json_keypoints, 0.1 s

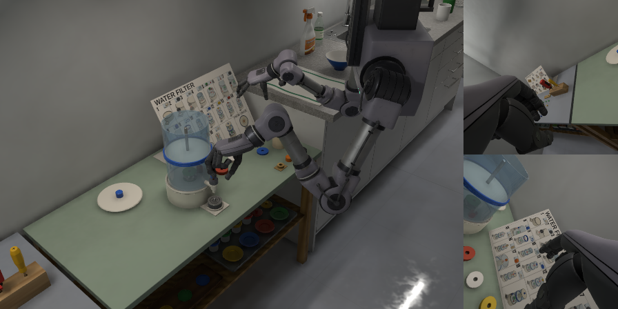R 443 -350 315, 19 -25 -95, 98 7 18, 96, tips 15 -12 123, 26 105 124, 5 106 125, -16 106 122, -40 102 103. L 495 361 437, 25 26 -93, -96 -1 -26, 24, tips 15 -27 124, 22 -67 126, 5 -66 125, -11 -40 66, -27 -38 59. Base. Camera 344 1421 1245, 9 -82 -57, -100 -9 -3
{"right": {"points": [420.2, -320.1, 429.0, 386.4, -354.2, 304.7, 500.2, -346.3, 325.6], "thumb": [15.0, -12.1, 123.1], "index": [25.9, 105.4, 124.4], "middle": [5.0, 106.3, 125.3], "ring": [-16.1, 106.2, 121.7], "little": [-39.7, 102.0, 103.2]}, "left": {"points": [464.4, 329.9, 549.2, 473.2, 360.4, 431.3, 516.1, 360.7, 443.0], "thumb": [15.0, -26.9, 124.5], "index": [22.2, -66.6, 125.8], "middle": [5.0, -66.1, 125.2], "ring": [-11.3, -40.3, 65.9], "little": [-27.1, -37.8, 59.4]}, "base": [0.0, 0.0, 0.000]}

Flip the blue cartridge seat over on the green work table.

{"right": {"points": [419.9, -320.7, 429.3, 386.4, -354.6, 304.8, 500.1, -346.6, 326.0]}, "left": {"points": [464.5, 329.2, 549.0, 473.1, 360.1, 431.2, 516.1, 360.4, 442.9], "thumb": [15.1, -27.0, 124.5], "index": [22.3, -66.7, 125.8], "middle": [5.0, -66.2, 125.1], "ring": [-11.4, -40.5, 65.5], "little": [-27.3, -37.7, 59.5]}, "base": [-8.5, -19.4, 0.115]}
